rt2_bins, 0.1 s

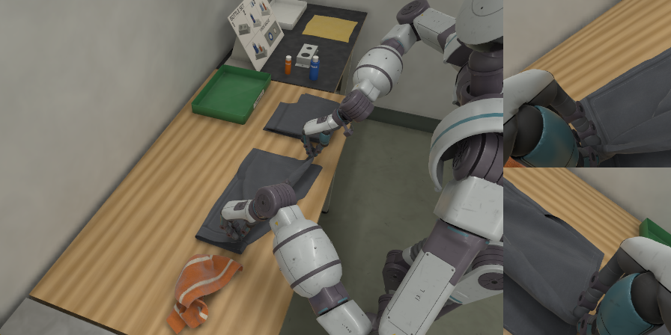R 475 -209 87, 1 0 -100, 100 -1 1, 0, tips 20 51 152, 32 64 155, 4 63 153. L 596 214 76, 1 -1 -100, -100 1 -1, 0, tips 23 -49 152, 33 -68 155, 7 -64 153. Base. Camera 275 949 1136, 25 -67 -70, -94 -35 0

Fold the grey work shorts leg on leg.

0 135 128 137 128 128 128 255 128 128 128 128 128 128 128 128 128 132 128 134 128 128 128 255 128 128 128 128 128 128 128 128 128 128 128 128
